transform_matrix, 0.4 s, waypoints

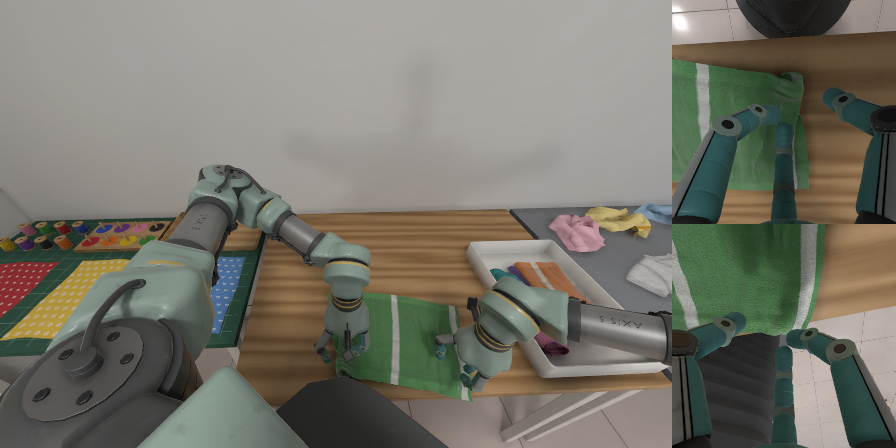R 431 -31 861, 0 0 -100, -5 -100 0, 32, tips 0 -48 147, 10 6 147, -10 6 147. L 319 196 865, -11 -10 -99, -91 40 6, 33, tips 0 49 147, 10 -6 147, -10 -6 147. Base. Head 37 39. Camera 95 53 1441, 62 47 -63, 61 -80 0
right matrix: 0.999 -0.045 0.003 0.431 -0.045 -0.999 0.002 -0.031 0.003 -0.002 -1.000 0.861; gripper: 0.032; thumb: 0.000 -0.048 0.147; index: 0.010 0.006 0.147; middle: -0.010 0.006 0.147
left matrix: -0.394 -0.913 -0.106 0.319 -0.910 0.404 -0.096 0.196 0.131 0.059 -0.990 0.865; gripper: 0.033; thumb: 0.000 0.049 0.147; index: 0.010 -0.006 0.147; middle: -0.010 -0.006 0.147
base: 0.000 0.000 0.000
head: 0.650 0.682

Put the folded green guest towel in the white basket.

right matrix: 0.857 -0.515 0.001 0.428 -0.515 -0.857 -0.002 -0.023 0.002 0.001 -1.000 0.873; index: 0.010 0.006 0.146
left matrix: 0.068 -0.993 -0.091 0.365 -0.995 -0.061 -0.075 0.225 0.069 0.096 -0.993 0.882; middle: -0.011 -0.006 0.147
head: 0.649 0.682
